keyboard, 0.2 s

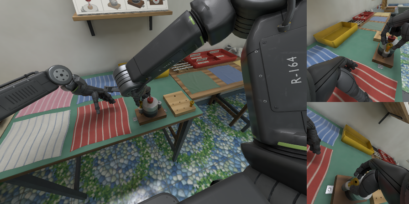R -59 355 357, 0 100 0, 18 0 98, 24, tips 13 21 104, 20 57 105, 5 58 105, -8 34 56, -18 32 50. L -213 383 354, 39 83 -41, -35 -28 -90, 81, tips 13 10 103, 18 -89 104, 3 -90 105, -11 -90 102, -24 -88 86. Base. Head -20 45. Camera 467, 0 71 71, 100 0 0

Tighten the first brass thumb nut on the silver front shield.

R> a1 f1 q7
